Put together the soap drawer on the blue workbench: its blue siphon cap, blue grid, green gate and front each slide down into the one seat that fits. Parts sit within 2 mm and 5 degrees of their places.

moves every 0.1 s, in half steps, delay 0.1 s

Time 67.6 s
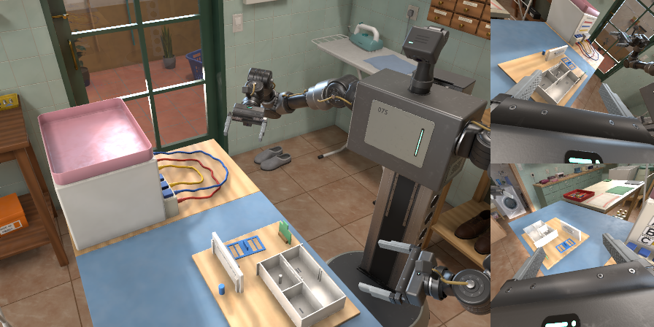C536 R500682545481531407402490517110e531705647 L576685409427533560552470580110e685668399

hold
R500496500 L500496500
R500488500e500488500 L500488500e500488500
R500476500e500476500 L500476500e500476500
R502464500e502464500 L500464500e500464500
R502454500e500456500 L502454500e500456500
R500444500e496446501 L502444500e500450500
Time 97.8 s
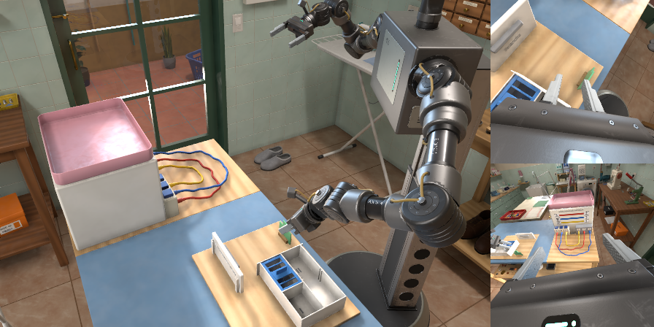C536 R536635652421531447442490581110e630657703 L534723480455579541568501573038e598642404

L509496537500540498500
L510496535500536498500
L508502527500528498500
L506510518500520498500
L502520511500510500500
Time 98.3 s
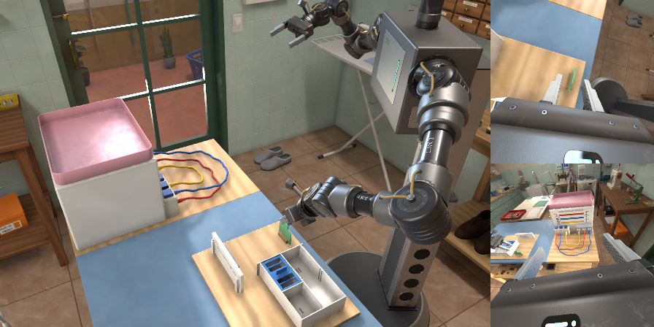C536 R536635652421531447442490581110e630657703 L536723489469580552586500550038e592643407

L500526508
L499520504
hold
L498502500
hold
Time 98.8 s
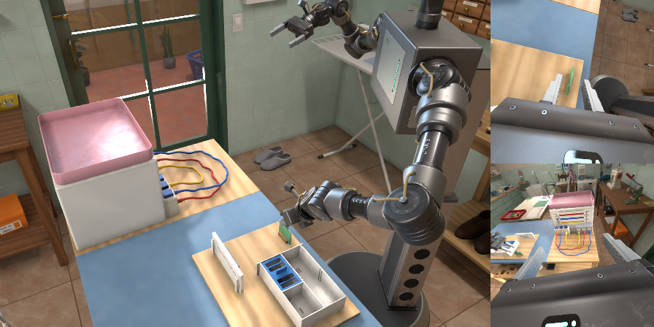C536 R536635652421531447442490581110e630657703 L536727490471580553588500548038e591645408

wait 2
L500510502
L497520505
L495532511
L493536513
L493534511499500498500
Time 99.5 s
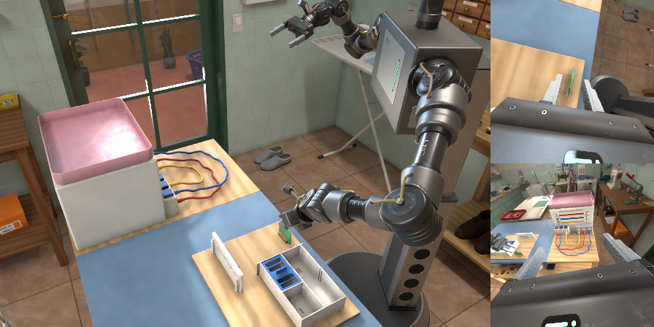C536 R536635652421531447442490581110e630657703 L535732492471580553588500548038e590649411

L494528509
L497516505500500500500
L500506502
hold
hold
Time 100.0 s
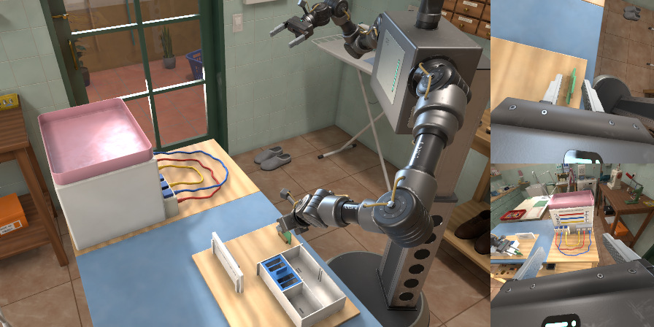C536 R536635652421531447442490581110e630657703 L534736493471580553588500548038e589651412

hold
L500500500500500500462
hold
hold
hold
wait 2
